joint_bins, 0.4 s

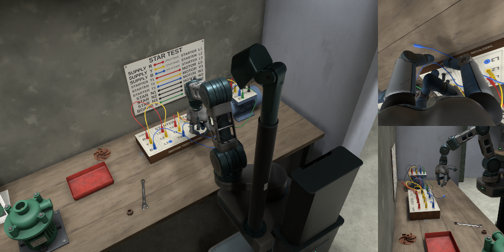R joints -56 63 15 115 9 47 -33, 508 59 908, 6 -11 -99, 94 33 1, 0, tips 0 -35 157, 20 0 157, 0 -24 98, -20 0 157. Torso joints 563. Base. Camera -532 624 2006, 67 -32 -67, -49 -87 -7

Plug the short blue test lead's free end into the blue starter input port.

160 141 129 143 108 117 41 0 128 128 128 128 128 128 128 128 128 128 128 128 128 128 128 128
